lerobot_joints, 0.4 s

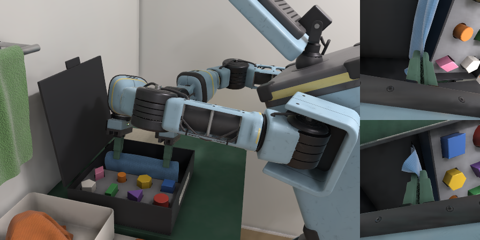R joints 119 -9 -96 73 -79 69 -118, 444 189 101, -9 28 -96, -29 91 30, 2. L joints 125 24 -109 69 93 -93 62, 604 239 99, -9 29 -95, -30 90 30, 2. Torso joints 395. Base. Camera -6 925 629, 45 -80 -40, -86 -51 6
{"right_j1.pos": 118.9, "right_j2.pos": -9.4, "right_j3.pos": -96.4, "right_j4.pos": 72.6, "right_j5.pos": -78.8, "right_j6.pos": 68.6, "right_j7.pos": -118.0, "right_grip.pos": 2, "left_j1.pos": 124.8, "left_j2.pos": 23.9, "left_j3.pos": -108.6, "left_j4.pos": 68.9, "left_j5.pos": 93.2, "left_j6.pos": -93.0, "left_j7.pos": 61.7, "left_grip.pos": 2, "t1.pos": 395.4, "forward.pos": 0.0, "left.pos": 0.0, "turn_left.pos": 0.0}

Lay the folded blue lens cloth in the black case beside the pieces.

{"right_j1.pos": 118.8, "right_j2.pos": -9.9, "right_j3.pos": -100.1, "right_j4.pos": 72.2, "right_j5.pos": -80.8, "right_j6.pos": 70.6, "right_j7.pos": -117.5, "right_grip.pos": 0, "left_j1.pos": 121.5, "left_j2.pos": 23.9, "left_j3.pos": -106.4, "left_j4.pos": 68.3, "left_j5.pos": 92.8, "left_j6.pos": -87.7, "left_j7.pos": 62.1, "left_grip.pos": 3, "t1.pos": 395.5, "forward.pos": 0.0, "left.pos": 0.0, "turn_left.pos": 0.0}
